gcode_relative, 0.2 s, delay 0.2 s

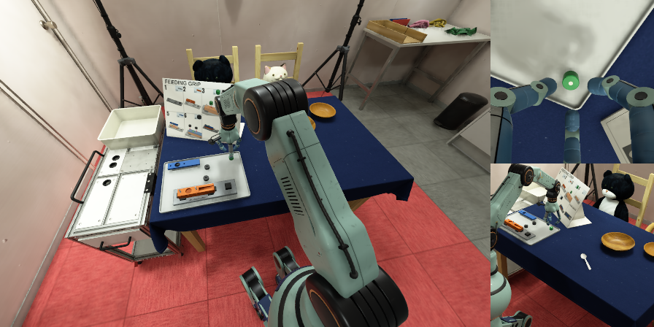R 588 -44 63, 0 1 -100, 95 -33 0, 40, tips 0 -28 147, 25 14 146, -24 14 147. Camera 47 173 678, 55 -31 -78, -48 -87 0

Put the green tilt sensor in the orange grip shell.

G91 G1 X-0.3 Y0.9 Z-6.2
